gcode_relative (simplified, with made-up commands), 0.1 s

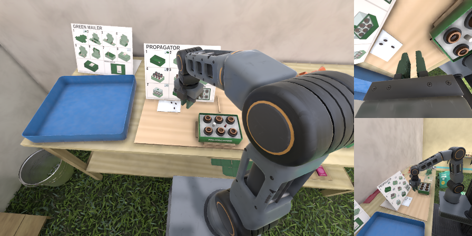R 423 152 99, 0 -1 -100, -60 -80 1, 16. Base. Camera 13 171 553, 59 3 -81, 6 -100 0

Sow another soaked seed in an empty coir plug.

G91 G1 X3.1 Y5.9 Z0.0 A0.4 B0.1 C3.9 S16.3
